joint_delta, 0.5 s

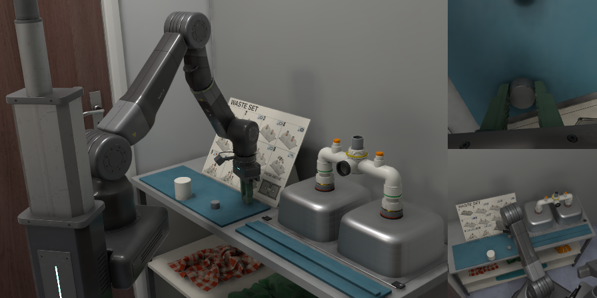R joints 27 58 89 0 33 28, 470 -285 26, 0 0 -100, 82 57 0, 27. Torso joints 470. Base. Camera -1185 -648 781, 91 24 -33, 24 -97 -5

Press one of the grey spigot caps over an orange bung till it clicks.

R535435492501573464489
